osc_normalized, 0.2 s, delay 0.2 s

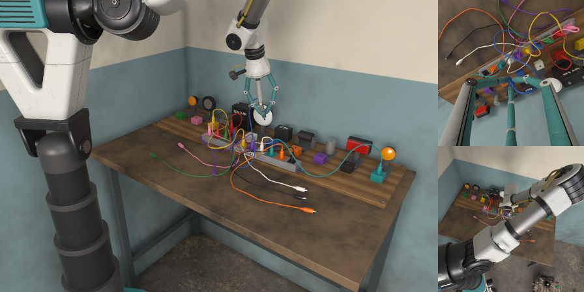R 412 -479 191, 22 -16 -96, 98 4 21, 7, tips 0 -11 197, 7 5 198, -8 5 198. Base. Camera -655 -488 608, 88 13 -46, 14 -99 -1

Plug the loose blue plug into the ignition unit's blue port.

[0.139, -0.051, -0.055, 0.042, -0.114, -0.179, 0.70, 0.000, 0.000, 0.000, 0.000, 0.000, 0.000, 0.000, 0.000, 0.000, 0.000, 0.000, 0.000]
